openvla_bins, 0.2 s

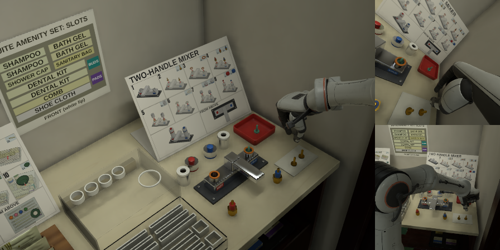R 342 27 1323, 21 68 70, -44 -58 69, 7, tips 21 46 177, 22 86 179, 9 62 106, -14 57 94, -31 55 84. Base. Camera 964, -6 -77 -64

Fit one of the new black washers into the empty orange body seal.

138 134 120 128 116 111 11 128 128 128 128 128 128 128 128 128 128 128 128 128 128 128 128 128 128
